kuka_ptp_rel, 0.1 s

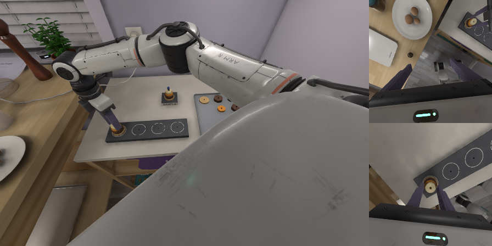R joints 92 6 -104 55 99 -79 126, 572 -44 74, 0 0 -100, -98 -22 0, 43. L joints 132 47 -110 99 119 -98 49, 428 241 317, 0 0 -100, 0 -100 0, 128. Torso joints 336. Base. Head -42 53. Camera 125 -50 517, 45 -40 -80, -67 -74 0

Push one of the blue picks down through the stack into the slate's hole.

R: PTP_REL {A1 0.98, A2 0.88, A3 0.50, A4 1.21, A5 0.25, A6 -0.88, A7 0.29}
L: PTP_REL {A1 -0.01, A2 -0.07, A3 0.01, A4 -0.07, A5 0.02, A6 -0.02, A7 0.00}
